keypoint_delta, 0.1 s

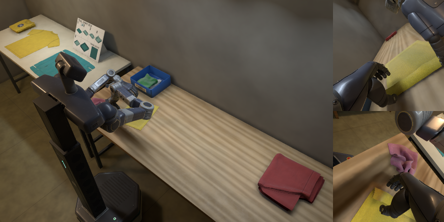R -448 1456 1513, 31 93 -17, -81 36 46, 56, tips 15 11 124, 21 83 126, 4 83 125, -13 83 122, -27 84 109. L -358 1457 1672, 30 94 -17, -81 35 46, 56, tips 15 -11 124, 21 -82 125, 4 -83 125, -13 -83 121, -27 -84 110. Base. Camera 2305, -4 69 72, 100 6 0

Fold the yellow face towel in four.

R506485489483516511471501518t500499500i500500500m500501500r500500500l499502500 L512483500472502517484516510t500501500i500500500m500500499r500500500l499499500 B500500500
